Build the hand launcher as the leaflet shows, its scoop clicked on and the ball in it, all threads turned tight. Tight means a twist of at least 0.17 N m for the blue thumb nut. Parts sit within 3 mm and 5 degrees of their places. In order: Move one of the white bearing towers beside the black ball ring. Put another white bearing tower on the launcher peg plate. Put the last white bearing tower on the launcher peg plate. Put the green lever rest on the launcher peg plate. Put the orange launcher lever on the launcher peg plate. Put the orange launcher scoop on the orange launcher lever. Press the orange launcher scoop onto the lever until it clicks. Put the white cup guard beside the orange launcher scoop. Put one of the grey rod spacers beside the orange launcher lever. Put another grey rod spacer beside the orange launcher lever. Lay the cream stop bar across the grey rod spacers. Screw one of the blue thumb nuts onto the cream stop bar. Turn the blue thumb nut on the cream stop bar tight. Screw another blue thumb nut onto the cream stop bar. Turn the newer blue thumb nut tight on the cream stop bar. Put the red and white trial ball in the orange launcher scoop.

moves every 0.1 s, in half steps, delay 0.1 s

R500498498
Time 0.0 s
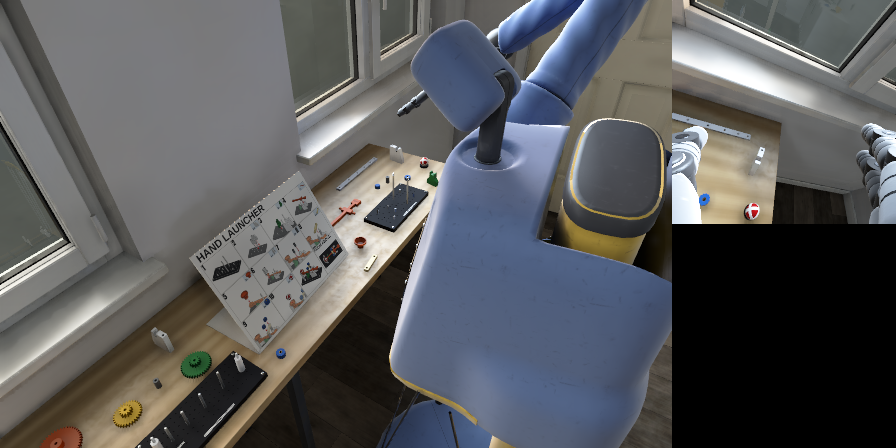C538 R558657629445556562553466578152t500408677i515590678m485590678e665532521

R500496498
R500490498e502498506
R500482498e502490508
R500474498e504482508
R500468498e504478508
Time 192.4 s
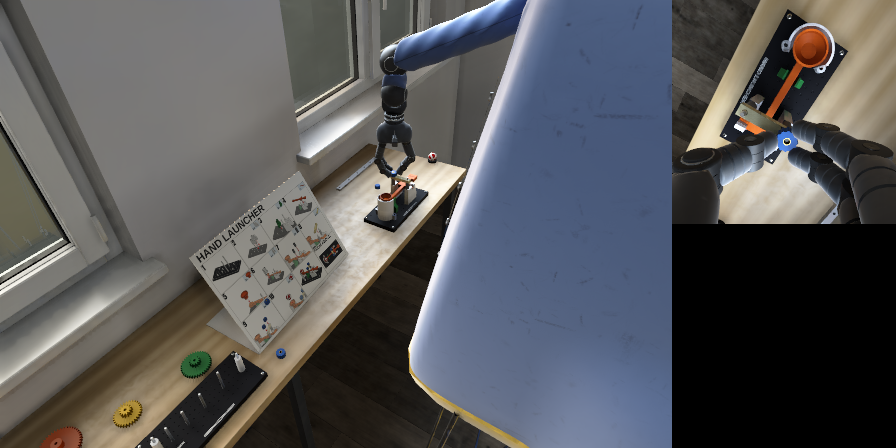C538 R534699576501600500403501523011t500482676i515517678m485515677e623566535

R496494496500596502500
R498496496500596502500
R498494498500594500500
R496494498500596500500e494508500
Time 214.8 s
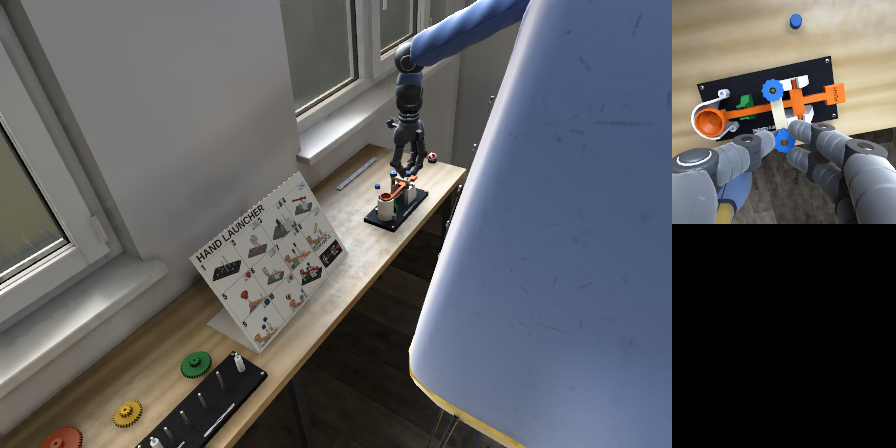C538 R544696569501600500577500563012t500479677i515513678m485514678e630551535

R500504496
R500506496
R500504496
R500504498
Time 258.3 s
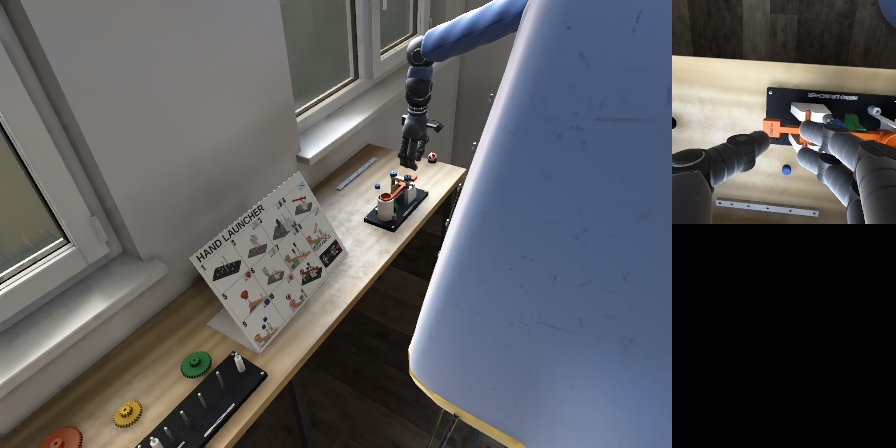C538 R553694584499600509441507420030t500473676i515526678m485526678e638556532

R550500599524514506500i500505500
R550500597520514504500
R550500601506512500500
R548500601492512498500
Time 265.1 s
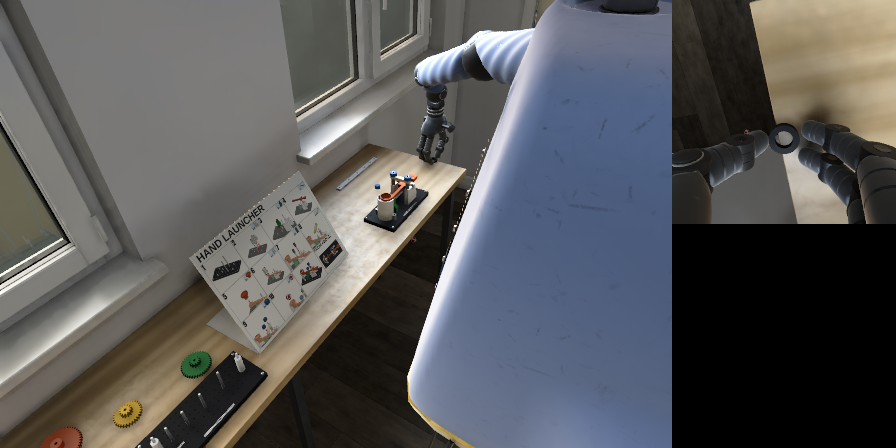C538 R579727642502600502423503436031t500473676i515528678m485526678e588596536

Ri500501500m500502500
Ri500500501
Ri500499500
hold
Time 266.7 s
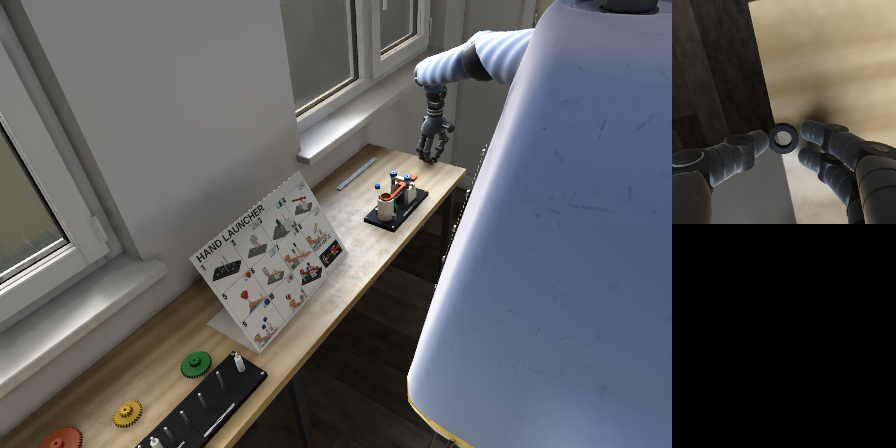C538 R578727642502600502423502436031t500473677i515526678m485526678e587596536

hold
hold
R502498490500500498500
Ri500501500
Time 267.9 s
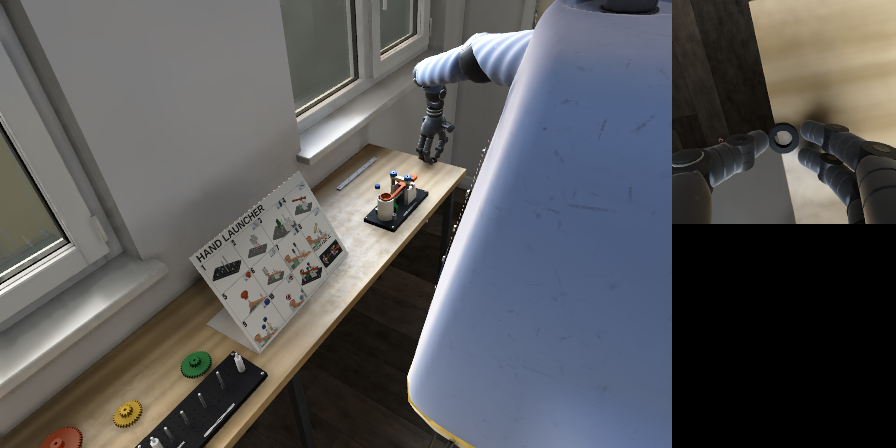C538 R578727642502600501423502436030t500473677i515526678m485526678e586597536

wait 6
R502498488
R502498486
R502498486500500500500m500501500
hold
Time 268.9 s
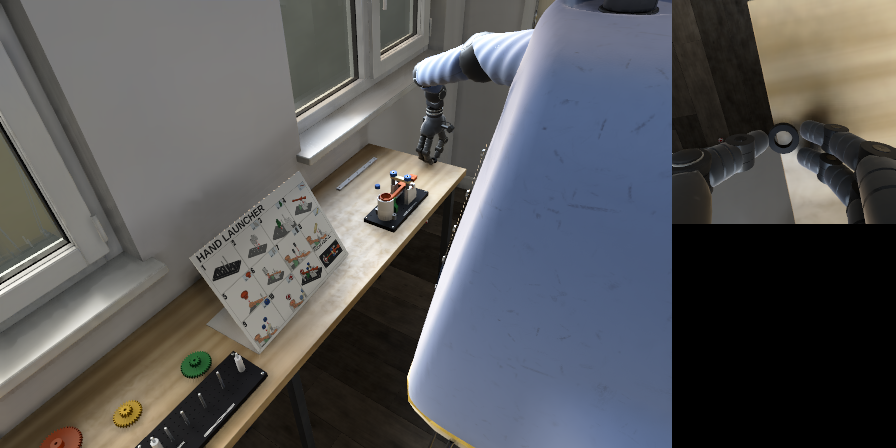C538 R578727642502600501423503436030t500473677i515526678m485525678e586596536

hold
R500492490m500503501
hold
hold
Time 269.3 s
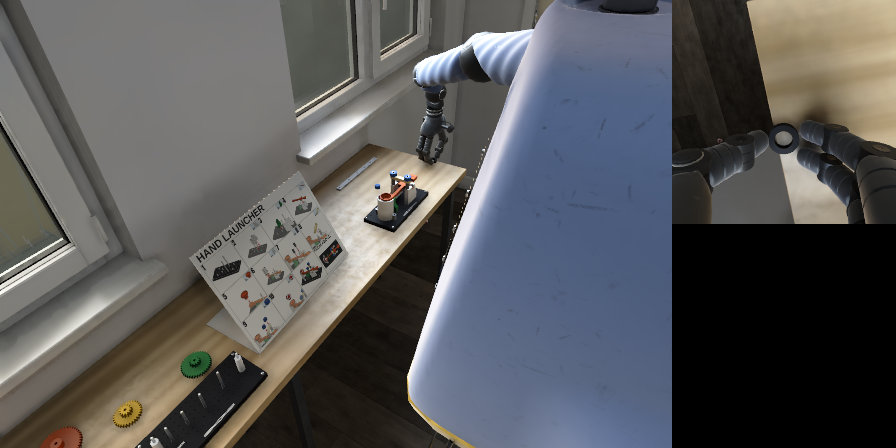C538 R578727642502600501424502436030t500473677i515526678m485526678e586597536

Rm500500501
Rm500499500
hold
R500498482500500502500
R494498476
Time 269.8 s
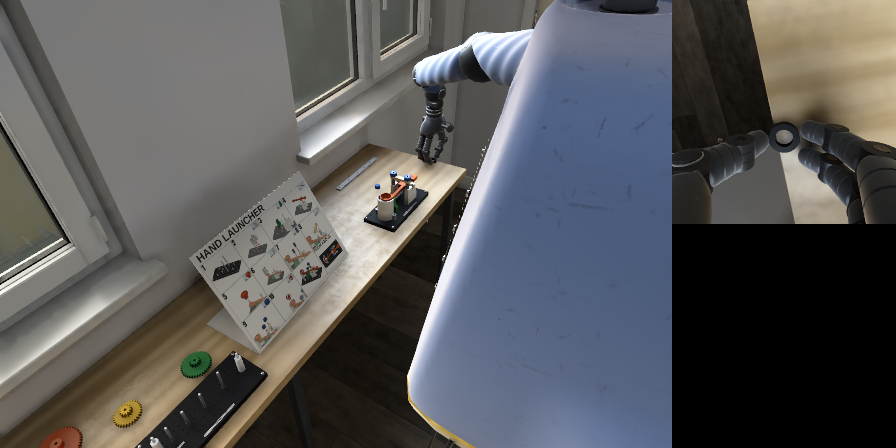C538 R578727642502600501424502435030t500473677i515526678m485526678e586597536

R492496474500502502500m500501500
R488496474
R486496474
R484494476
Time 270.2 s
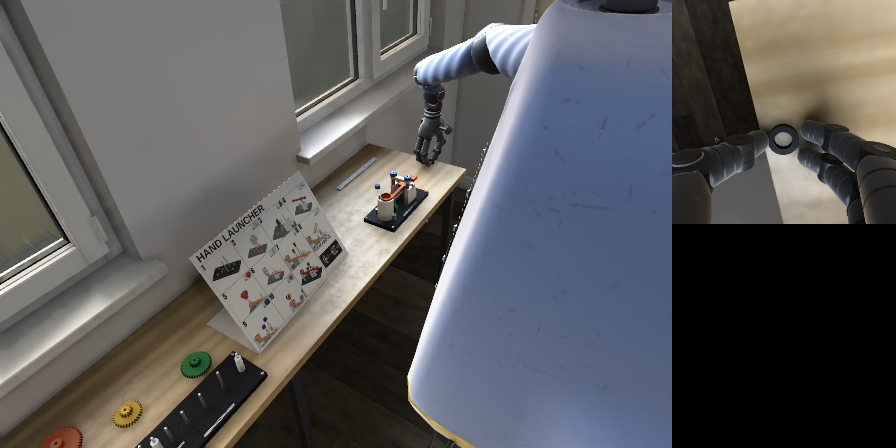C538 R575727638501600501423501436030t500473677i515526678m485526678e593592537

R482494476
R482494478
R486494480
R488496482
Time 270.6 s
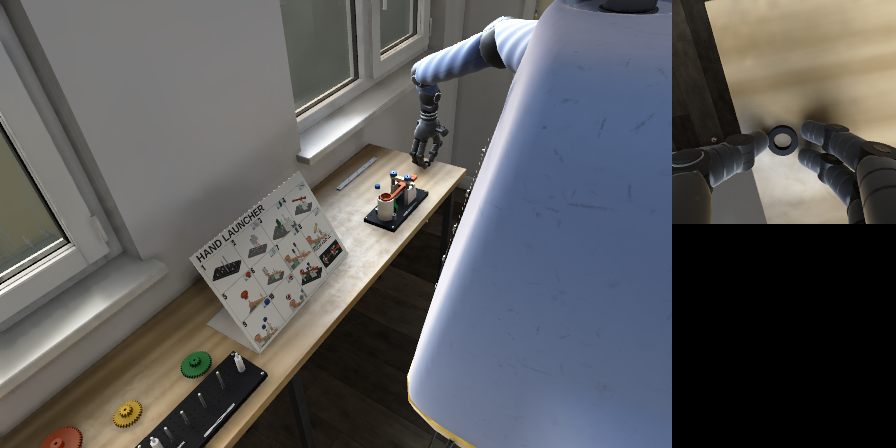C538 R571727635501600501423501436031t500473677i515526678m485526678e598589538

R490496484
R494494488
R500494494
R504492498
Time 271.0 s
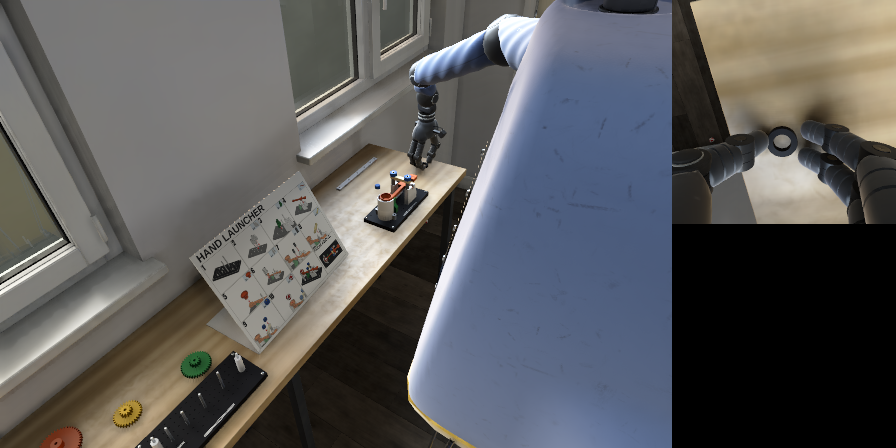C538 R569727633501600501423501436031t500473677i515526678m485526678e600588538

R504480498
R504466496
R504450494
R500438494
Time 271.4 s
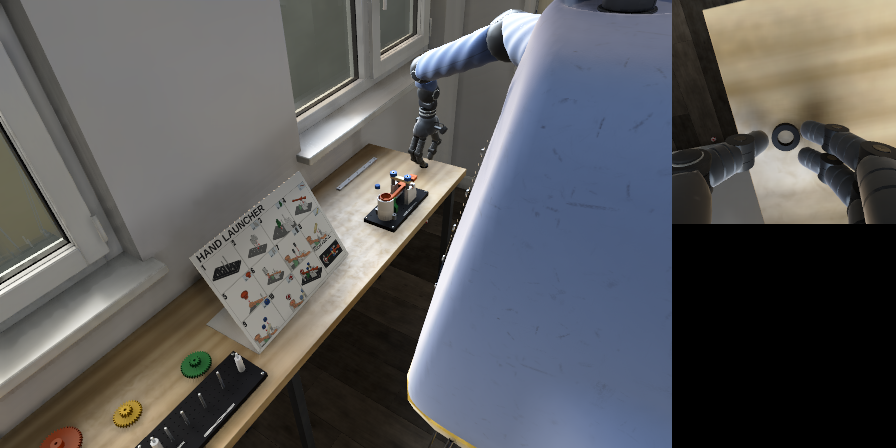C538 R570722633501600501423501436031t500473677i515526678m485526678e602586538

R500454494
R498480496
R502496496
R502498496500500500500
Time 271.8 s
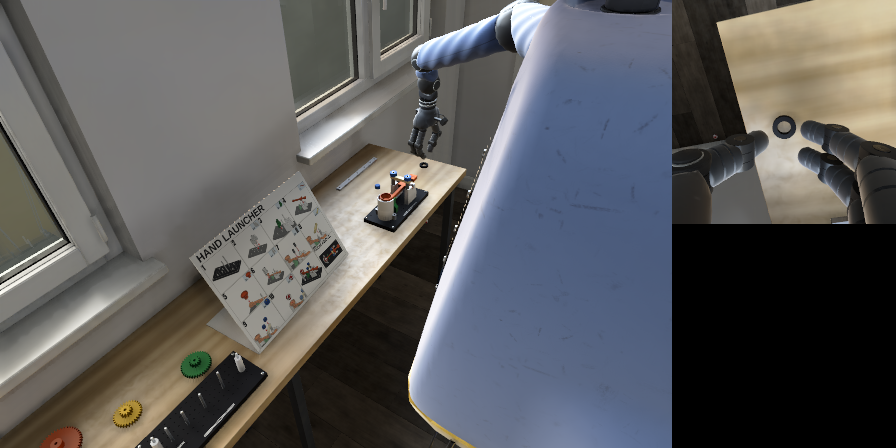C538 R569715633501600501423501436031t500473677i515526678m485526678e607580539

hold
hold
hold
B500498500
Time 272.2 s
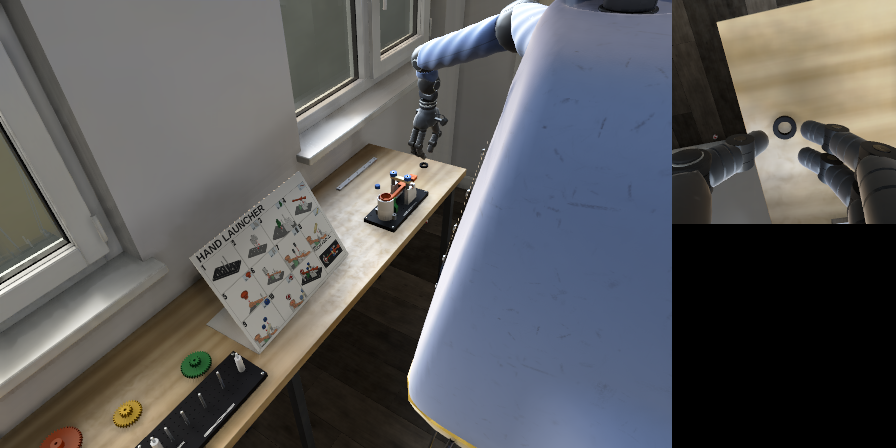C538 R570715633501600501423501436031t500473677i515526678m485526678e607580539

B501495500
B501494500
B501492500
B502490500
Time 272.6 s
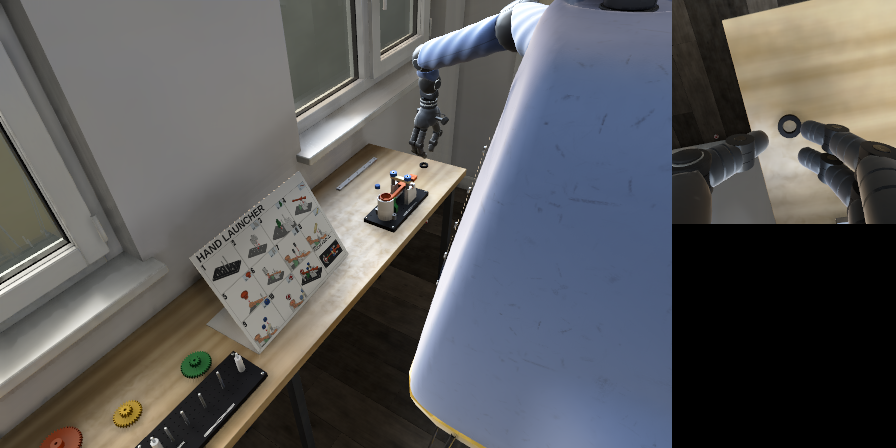C538 R571715635501600501423501436031t500473677i515526678m485526678e608581540

B502488500
B502486500
B502485500
B503483500
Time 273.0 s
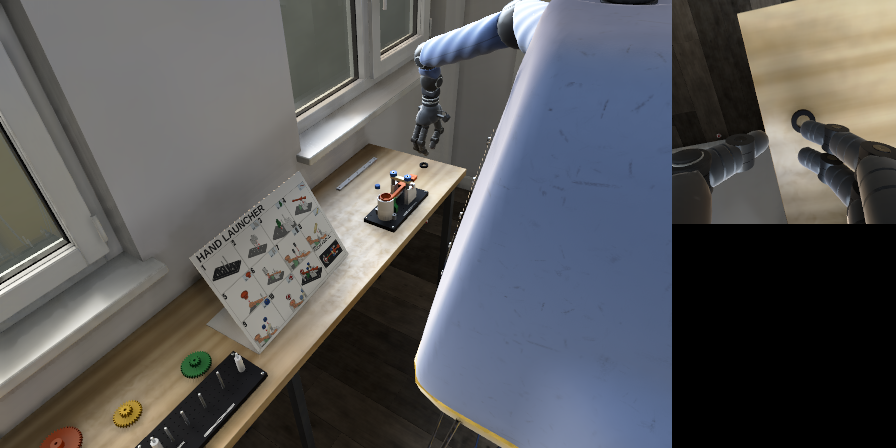C538 R573715640501600501423501436031t500473677i515526678m485526678e610581545

B503481501
B503479501
B504477500
B504476500
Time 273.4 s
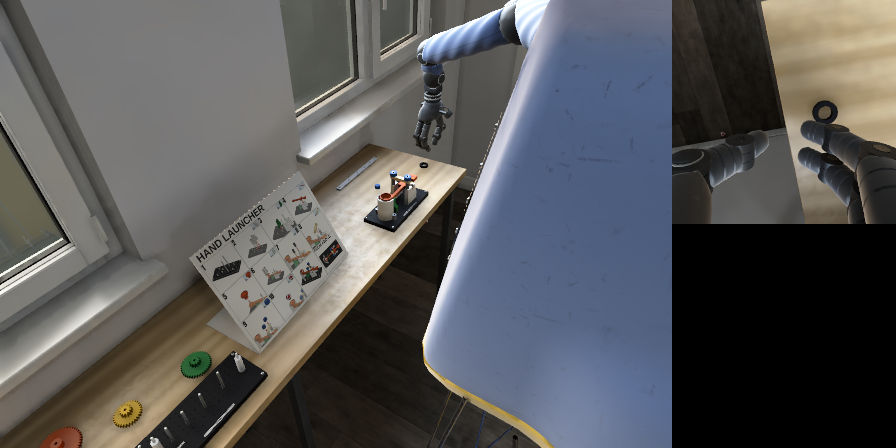C538 R577715648501600501423501436031t500473677i515526678m485526678e613581552

B504475500
B504473500
B505471500
B505470500
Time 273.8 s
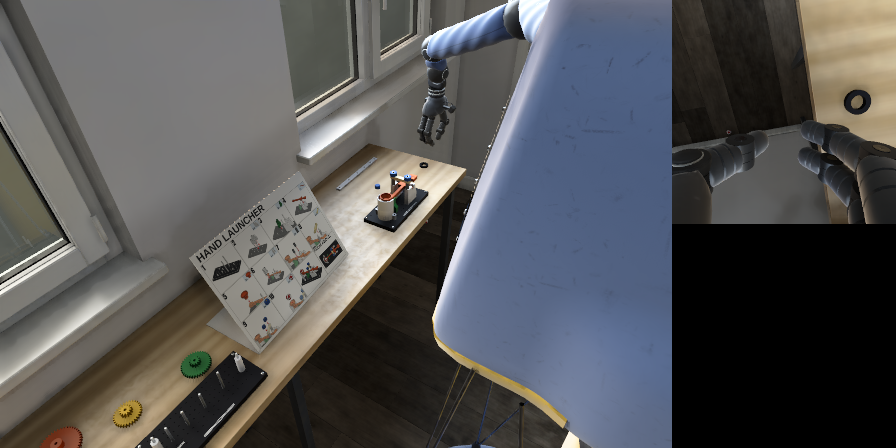C538 R582715658501600501423501436031t500473677i515526678m485526678e619581562

B505469500
B505467501
B505467500
B506465500
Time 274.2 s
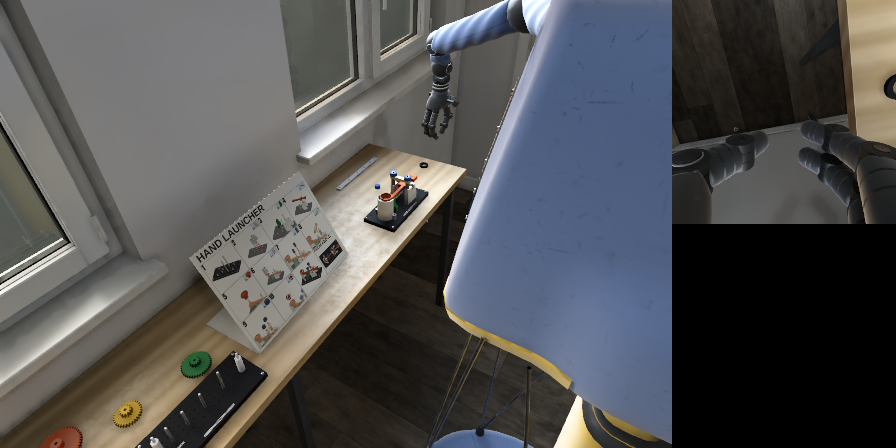C538 R588715671501600501423501436031t500473677i515526678m485526678e625581575

B506464500
B506463500
B506462501
B506462501
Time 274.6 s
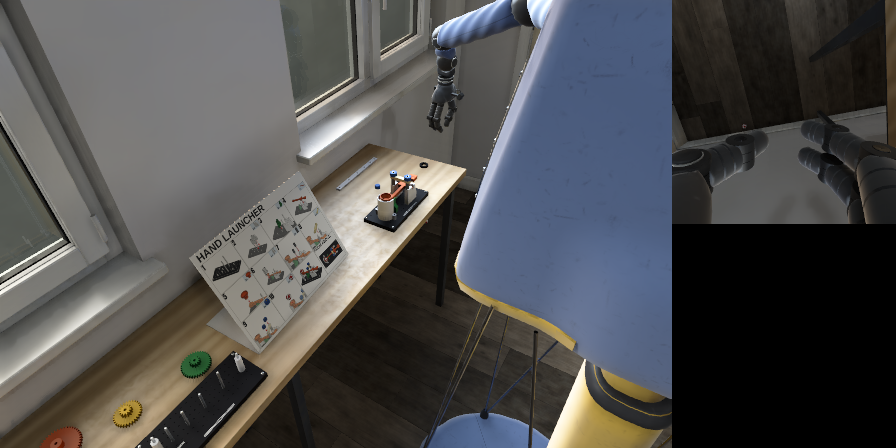C538 R596715686501600501423501436031t500473677i515526678m485526678e632581590

B506461500
B506460500
B507459500
B507459500
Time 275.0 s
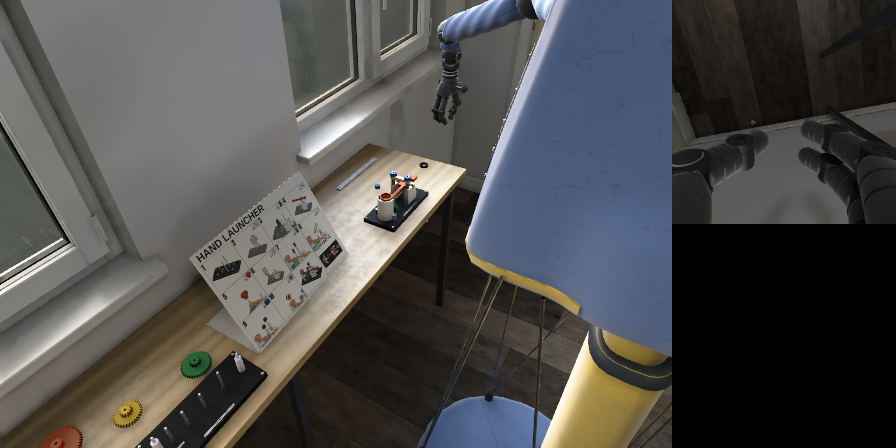C538 R603715701501600501423501436031t500473677i515526678m485526678e640580605

B506459500
B506458501
B507458501
B507459500
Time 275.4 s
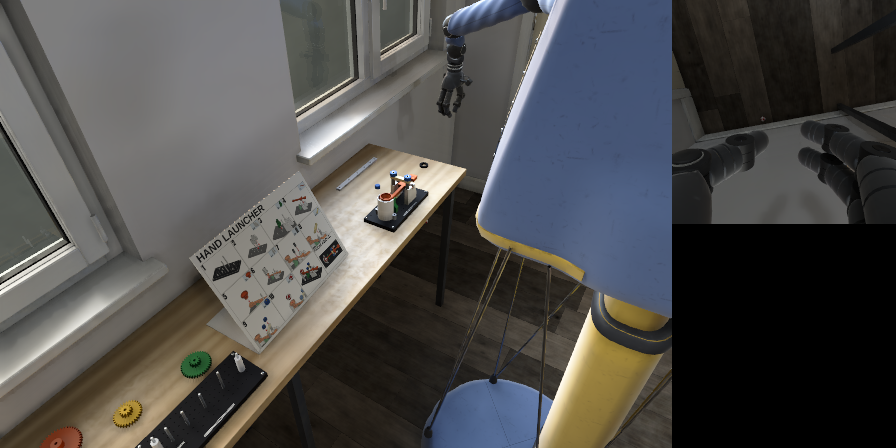C538 R611715718500600501423501436031t500473677i515526678m485526678e648580622

B507458500
B507458500
B507458500
B507458501
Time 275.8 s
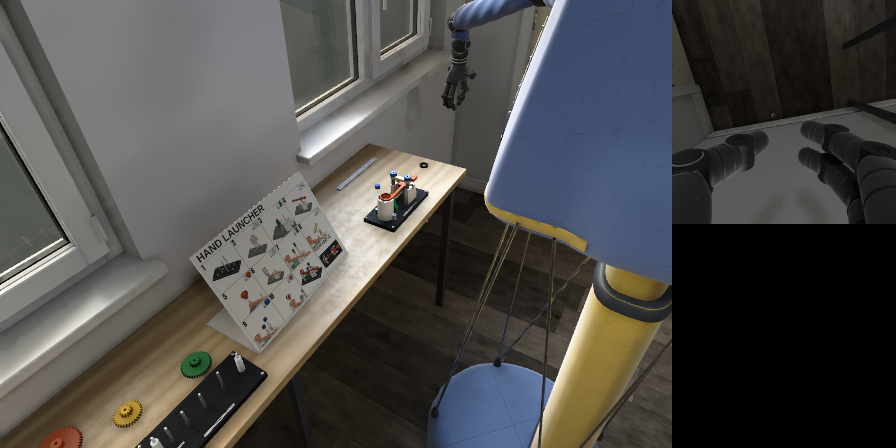C538 R620715735501600501423501436031t500473677i515526678m485526678e657580639

B506458501
B506459500
B507460500
B506460500
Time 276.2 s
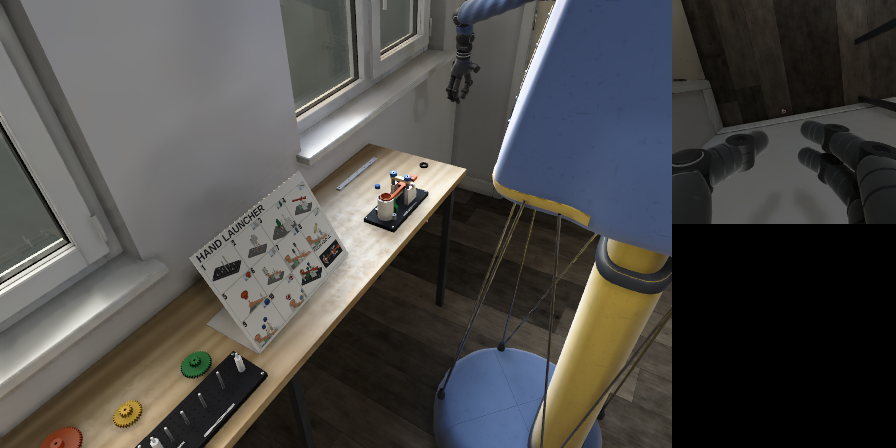C538 R628715752500600501424501436031t500473677i515526678m485526678e665580656

B506460500
B506461501
B506462500
B506463500
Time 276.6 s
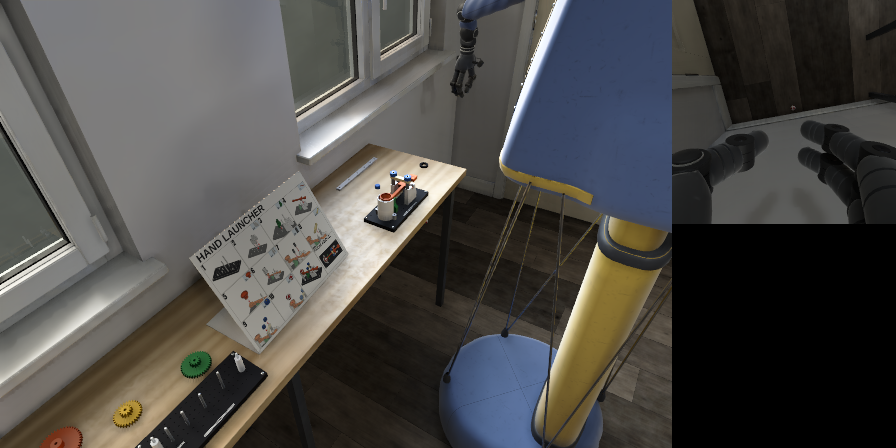C538 R635715768500600501424501435031t500473677i515526678m485526678e673580672

B506464500
B506466500
B505466501
B505467501
